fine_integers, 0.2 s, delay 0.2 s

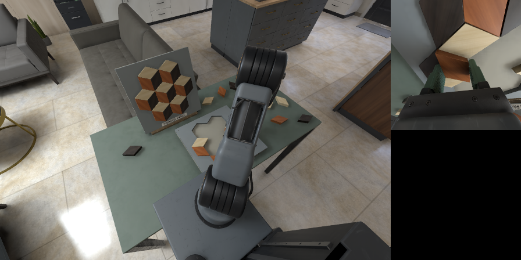R 305 -308 891, 0 0 -100, 2 100 0, 51. Base. Camera 1 128 1600, 48 -31 -82, -54 -84 0
30479,-30811,89057,-257,-31379,67,5135,0,0,0

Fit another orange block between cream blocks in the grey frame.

30479,-30899,88261,-261,-31379,57,4804,4,0,2
